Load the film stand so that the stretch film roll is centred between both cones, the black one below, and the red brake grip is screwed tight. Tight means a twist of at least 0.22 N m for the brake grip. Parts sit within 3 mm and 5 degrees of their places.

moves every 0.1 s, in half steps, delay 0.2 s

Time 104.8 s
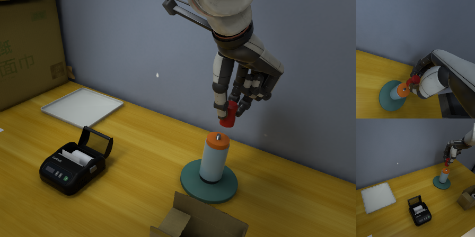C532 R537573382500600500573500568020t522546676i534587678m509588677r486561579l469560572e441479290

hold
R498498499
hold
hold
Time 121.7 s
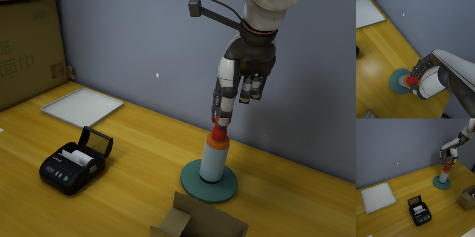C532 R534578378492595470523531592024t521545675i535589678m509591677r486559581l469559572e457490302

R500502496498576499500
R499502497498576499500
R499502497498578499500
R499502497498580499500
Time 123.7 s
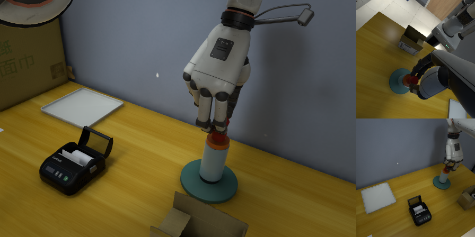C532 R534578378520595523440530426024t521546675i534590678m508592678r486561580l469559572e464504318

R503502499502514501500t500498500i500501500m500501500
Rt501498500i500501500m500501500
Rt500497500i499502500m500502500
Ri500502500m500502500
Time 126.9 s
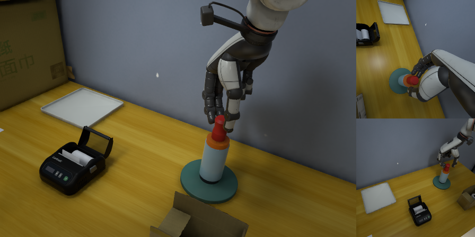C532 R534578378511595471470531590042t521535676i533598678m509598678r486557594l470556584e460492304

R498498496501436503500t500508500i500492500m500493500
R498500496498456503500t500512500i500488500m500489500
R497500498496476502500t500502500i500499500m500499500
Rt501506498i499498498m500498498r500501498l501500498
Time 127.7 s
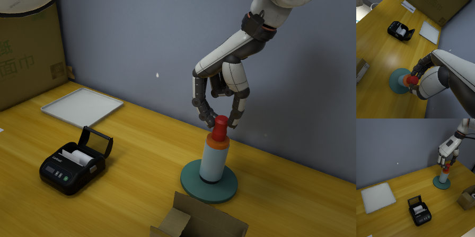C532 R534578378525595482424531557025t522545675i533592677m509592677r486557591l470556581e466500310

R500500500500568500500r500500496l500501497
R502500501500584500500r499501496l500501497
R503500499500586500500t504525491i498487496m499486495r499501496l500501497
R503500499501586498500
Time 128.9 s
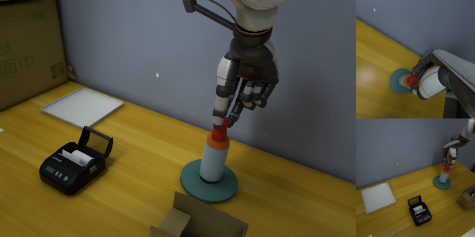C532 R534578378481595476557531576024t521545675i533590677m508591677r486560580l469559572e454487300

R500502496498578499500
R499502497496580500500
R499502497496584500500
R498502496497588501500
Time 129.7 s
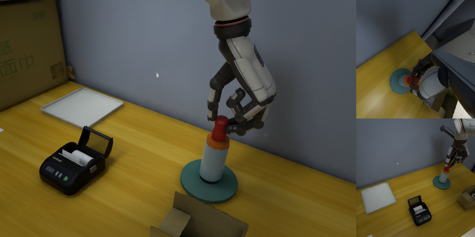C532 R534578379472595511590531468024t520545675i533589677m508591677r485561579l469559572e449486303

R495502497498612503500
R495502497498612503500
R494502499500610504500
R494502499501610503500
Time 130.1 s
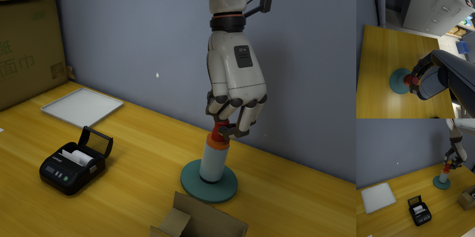C532 R534578379490595529535531412024t520545675i533589677m508591677r485561579l469559572e454492311

R496502500501610503500
R497502501501604503500
R499500502502592504500t504518495i499491498m500490497
R500500500503568502500t501505499i500497499m500497499
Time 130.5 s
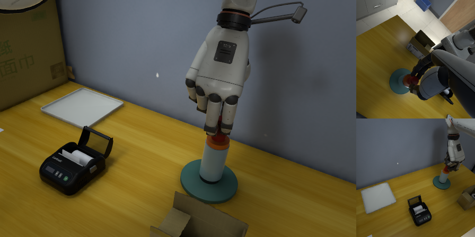C532 R534578378515595527459530414024t520545675i533589677m508591677r485561579l469559572e461501317

R501502498502542501500t500499500i500500499m500500499
R503502499503520499500t500498500i500501500m500501500
Rt501498500i499502500m500502500
R501500498502500501500t501498500
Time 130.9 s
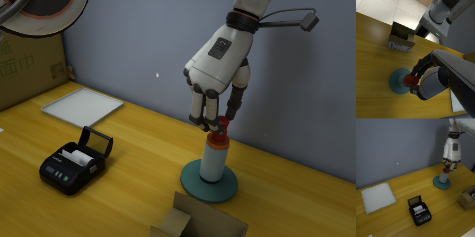C532 R534578378524595518425530441027t520544675i534591677m508593677r485561579l469559572e466506318

hold
hold
R501496498503456499500t500497500i500503500m500503500
R502496497503410499500
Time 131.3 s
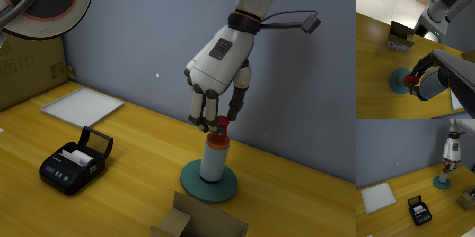C532 R535579378524595518425530442031t521542675i533593678m508595677r485561579l469559572e466506318

R502496497501392498500i500503500
R501498498499390497500t500498500i500501500r500499502l500499502
R503498499499390497500t500497500i501501500m500499500r501498506l500498505
R503498499499388497500t501497501r501495507l501496506
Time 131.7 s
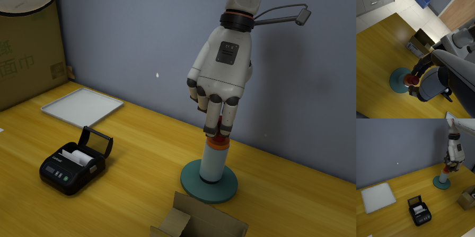C532 R535578379508595531474532409037t520539675i533596678m508598677r485561579l468559572e462502317

R503498502499388497500m501500500r500498508l502498507
R503496502499388497500t501499501m501501501l501500504
R501496503501390498500r499501505l500501504
R501496503501392498500i500501500r500500503l500500503
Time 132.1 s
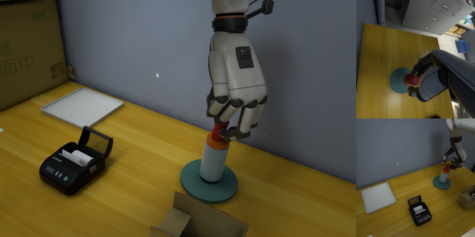C532 R534579379482595526552532420040t521536676i534597678m509597677r486557588l469556580e455493311

R501496503502396497500r500500503
R498496503504400498500r500499502
R497496501504406498500l501500501
R497496501504414498500
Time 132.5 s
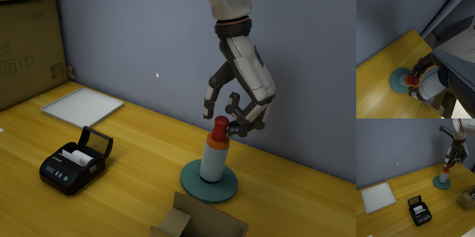C532 R534578379468595504593532483041t521536677i534598678m509598678r486558593l469556584e451488305

R497498501504418498500
R497498501504422498500
R496498500504424500500
R496496500504422500500
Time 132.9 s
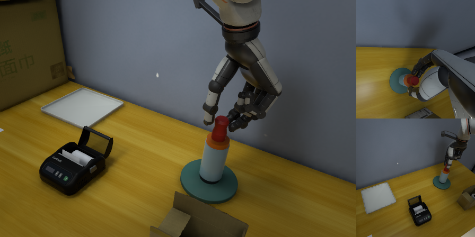C532 R533578379472595484584532543041t521536677i534598678m509598678r486557594l470556584e450486301

R497498498504422500500
R496498500502422501500
R497498498502422501500
R497498498503424502500
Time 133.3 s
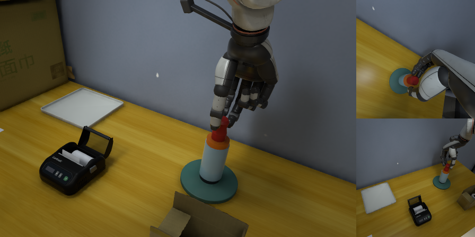C532 R533578378486595472546531583041t521536677i534598678m509598678r486557594l470556584e453487301

R495498497503422502500
R495498497501418503500
R495498497499416502500
R496500495499416502500
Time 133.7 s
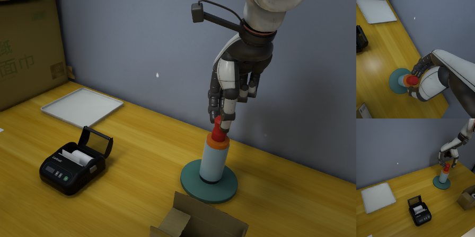C532 R534578378504595469491531595041t521536677i534598678m509598678r486557594l470556584e458490303

R496500495501416503500
R496500495501426503500t500505500i500496500m500494500
R498498496499446502500t500511500i500490500m500488500
R498498496496470502500i500489500
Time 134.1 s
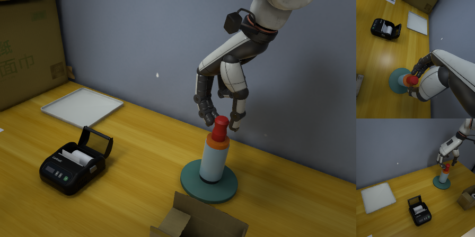C532 R534578378522595478437531571041t521536677i534598678m509598678r486557594l470556584e464496307

R499500497496488502500t500500499i500501500m500499499
R500500496t501508497i499499498m499496496r500501498l500500498
Rt502520493i498494497m499491495r500500496l501500496
Rt502526491i498488496m499486494r500500496
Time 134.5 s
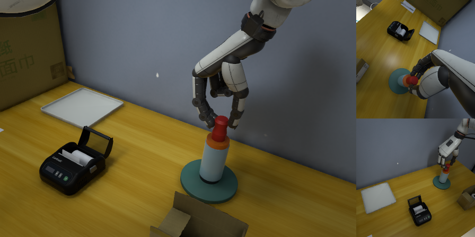C532 R534578378525595482423531556028t522543676i534592678m509592679r486557594l470556584e466500310

R498498499500520500500t503524492r500500496l501501496
R500500500500556500500t502522493i499489497m500485494r500500496l501501496
R502500501500580500500t502519494i499491498m500486495r500501496
R502500501500588500500t503522493i498490498m500485495r500501496l500501497
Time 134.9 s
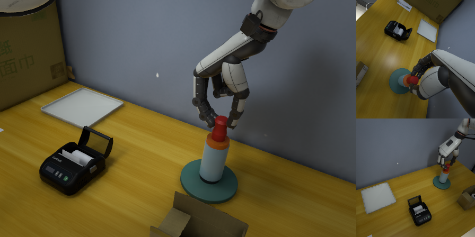C532 R534578378523595479430531565024t521546675i533591677m508592678r486557588l470557579e466500310

R503500499501588498500t503525492i498489497m499484494r500501496l500501497
R501500498501584498500r500501496l500501497
R501500498501582498500l500501497
R501500498499582497500r499502498
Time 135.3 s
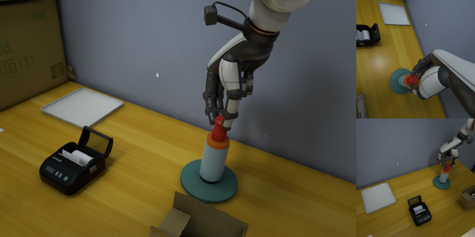C532 R534578378504595469484531594024t521546675i533590677m508592678r486558583l470558575e461494305

R501502498499580497500
R502502497499578497500
R502502497498576499500t503526491r500502498
R502502497498574499500
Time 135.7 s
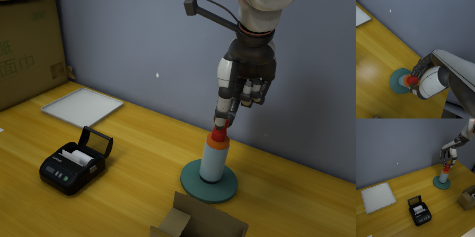C532 R534578378486595472541531586024t521546675i533590677m508592678r486559581l469559573e455488301

R500502496498576499500
R499502497498578499500
R499502497497580498500
R499502497496582500500
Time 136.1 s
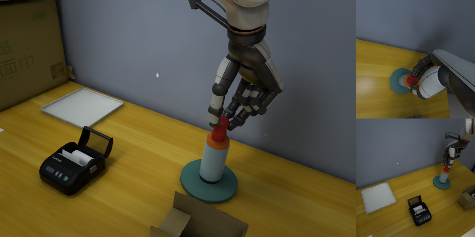C532 R534578379473595485581531550024t521545675i533590677m508592678r486561579l469559572e451486300

R499502497497586501500
R499502497497592501500
R498502496497600501500
R498502496496606502500
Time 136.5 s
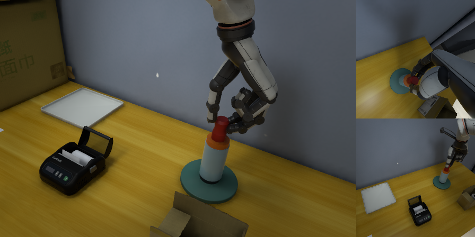C532 R534578379469595504595531492024t521545675i533590677m508592678r486561579l469559572e449486302

R496502495498610503500
R496502495498612503500
R495502497498610503500
R495502497498610503500
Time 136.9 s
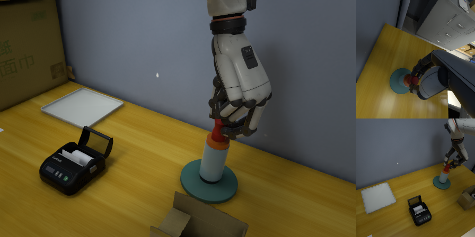C532 R534578379482595525560531426024t520545675i533590677m508592678r486561579l469559572e452490308

R495502497501612503500
R496502500501612503500
R497502501502606504500
R497502501502598504500t503523492i498491497m500486494
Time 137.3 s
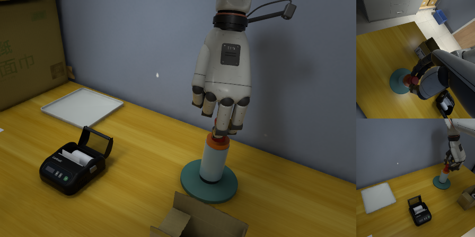C532 R534578378507595530485531406024t520546675i533590677m508592678r486561579l469559572e458498315

R500502500502576504500t501510497i499496499m500493498
R500502500502552501500t500499500i501500500m500500501
R501502498502528501500i500501500m500501500
R501502498502510501500t501498500i500501500m500502500
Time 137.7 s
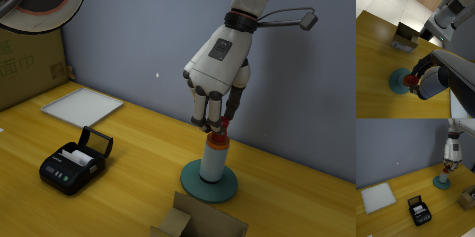C532 R534578378523595520430530435025t520545675i533591677m508592678r486561579l469559572e465505318

Rt501498500i500502500m500502499
R501500498503500499500i500502500m500502500
hold
hold
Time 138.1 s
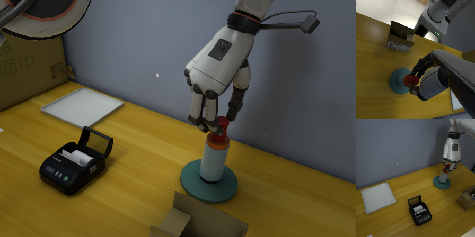C532 R535579378524595518425530442030t520543675i534593677m508595678r486561579l469559572e466506318

R499496497500456500500t500499500i500501500m500501500
R502496497500410500500t500495500i500502500m500503499r500498505l500500503
R501496498501390498500t501494501i500503501m501503500l500498504
R501498498501390498500t501495501m501501500r500496506l501497508
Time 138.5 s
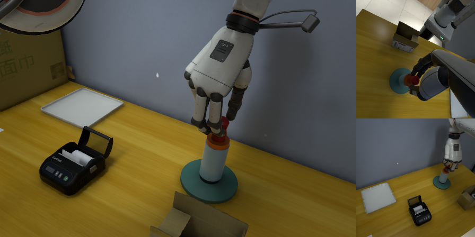C532 R535579378519595524440531427032t520542675i534594677m508596678r486561579l469559572e465505318

R503498499498388499500r500498507l501498507
R504498500499388497500i500501500r500499506
R503498502499388497500t500499500r500501505l500500502
R502496501501388498500r500500503l500500502
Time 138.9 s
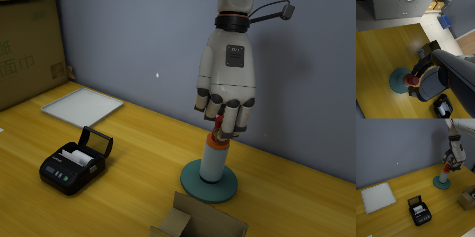C532 R534579379495595531514531406040t521536676i534597678m509598678r486557589l469556581e458498315

R502496504501388498500r500500503
R502496504502392497500l501500502
R500496504502396497500
R498496503504400498500
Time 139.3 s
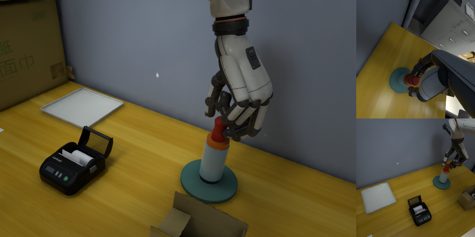C532 R534579379473595516579532448041t521535676i534598678m509598678r486557593l469556584e452490308

R497496501504406498500
R497496501504414498500
R497496501504420498500
R497498501504420498500
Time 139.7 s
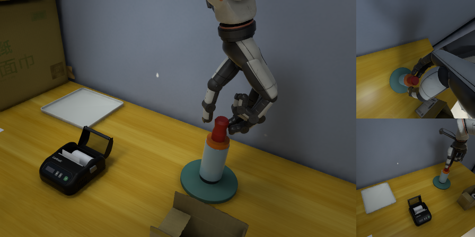C532 R533579379469595494594532515041t521535676i534598678m509598678r486557594l470556584e450486303

R497498501504424500500
R497498501504424500500
R497496498503424499500
R494496499502426501500
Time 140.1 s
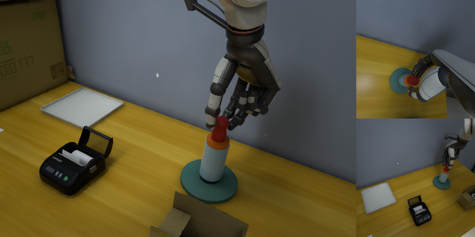C532 R533579379478595477568532566041t521535676i534598678m509598678r486557594l470556585e451486301

R496498500503424502500
R497500498503422502500
R495498497502420501500
R495498497502418501500
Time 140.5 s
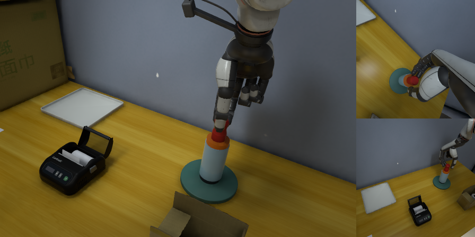C532 R534579378494595469521531593041t521535676i534598678m509598678r486557594l470556585e455488301

R495498497501418503500
R498500496501416503500
R498498496499414502500
R498498496499426502500t500504500i500494500m500495500
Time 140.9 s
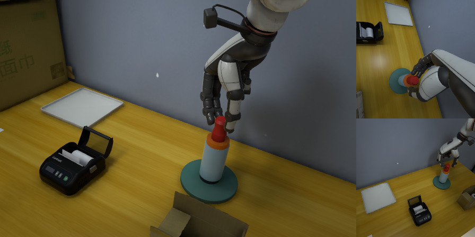C532 R534578378513595472463531588041t521535676i534598678m509598678r486557594l470556585e461493305

R498500496499444502500t500510500i500489500m500490500
R498500496498466503500t500511500i500489500m500489500
Rt501504499i499498499m500499499r500500499l500500499
R500500496497496501500t501511496i498495497m500496497r500500496l500500497
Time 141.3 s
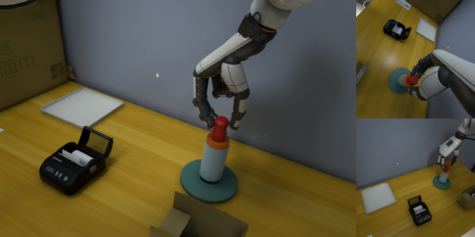C532 R534578378525595482426531560029t521542676i534592679m509592678r486557594l470556585e465498309

Rt502522492i498490495m499491494l501500496
R499498497t502524492i498486496m499488495r500500496l501501496
R499498497500518500500t502525492i498484496m500485495r500500496l501501496
R500498500500552500500r500500496
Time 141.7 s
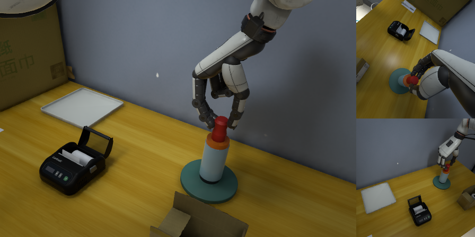C532 R534579378525595482423531556025t521545675i533591677m508592677r486557590l470556581e466500310

R502500501500578500500r500501496l500501497
R503500499500588500500t504525491r500501496l500501497
R503500499500588500500
R503500499500586500500r499501496l500501497
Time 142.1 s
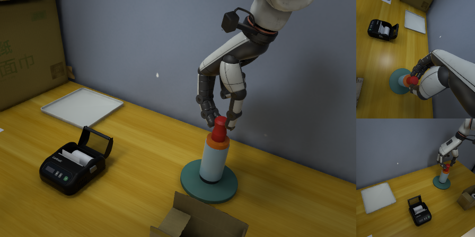C532 R534579378515595473453531582024t520545675i534589678m509591677r486558585l470558577e464497308

R502500497501584498500
R502500497501582498500
R502500497499580497500r500502498l500501499
R502502497498580499500
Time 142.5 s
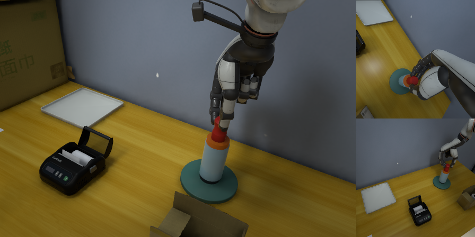C532 R534579378496595470511531594024t520545675i534589678m509591677r486558581l469559573e459491303

R502502497498578499500
R500502496498576499500
R499502497498576499500
R499502497497578501500
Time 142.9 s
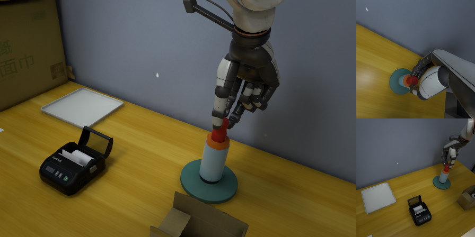C532 R534579379479595477563531572024t520545675i534589678m509591677r486560580l469560573e453487300

R499502497497578501500
R498502496497580501500t505527491i498487496r499501500
R498502496497584501500
R498502496497592501500
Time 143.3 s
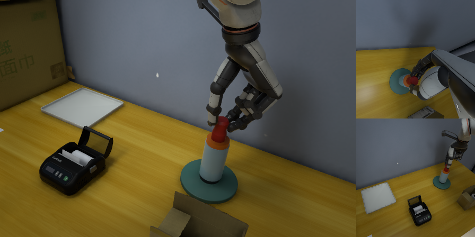C532 R534579379470595493592531525024t520544675i534589678m509591677r486560579l469560573e450485301

R498504496499600502500
R496506495499604502500
R496508495498608503500
R495510497498606503500
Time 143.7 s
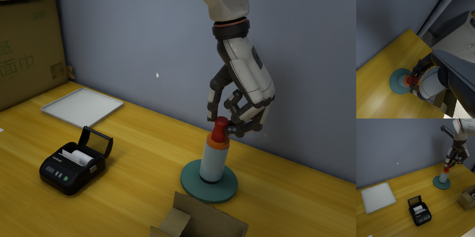C532 R534579379473595515586531459024t520544675i534588678m509591677r485561580l469560573e450487304

R495510497498598503500
R496510500500590504500
R496510500500582504500
R496510500500576504500
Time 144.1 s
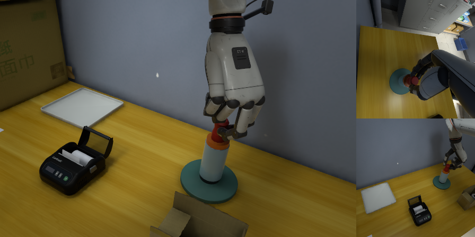C532 R534579378491595529533530411024t520544675i534588678m509591677r485561580l469560573e454493311

R497510501501572503500
R497510501501568503500
R497510501501562503500
R497510501502560501500
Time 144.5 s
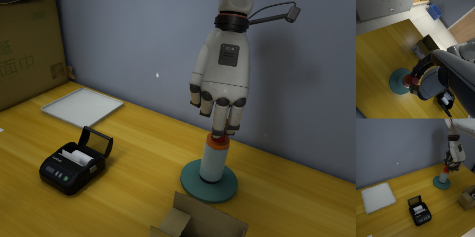C532 R534579378508595529479530407024t519544675i534588678m509591677r485561580l469560573e460499316

R499510502502546501500
R500510500
hold
Rt511527492
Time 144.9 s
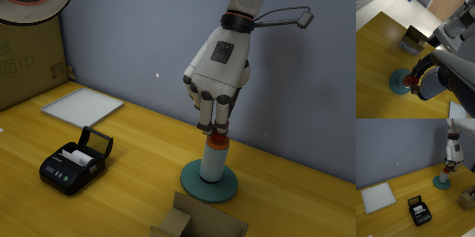C532 R534579378517595525447530420023t515545675i534587678m510592677r485561580l469560573e464504318

R500510500502502501500t511525492
Rt505512497i499495498m499493498
Rt500500499i500501500m500500501
Rt500499500m500501500
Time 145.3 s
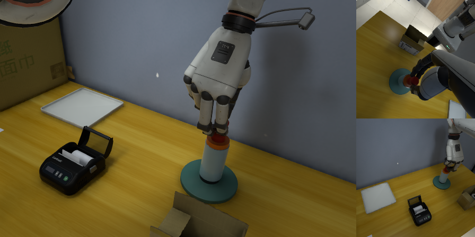C532 R534579378517595525447530421024t515544675i534587678m510591677r485561580l469560573e464504318

Rt501499500i500502500m500502500
Rt501499500i500502500m500502499
Rt501498500i500503500m500503500
Rt500497500i500504500m500503500
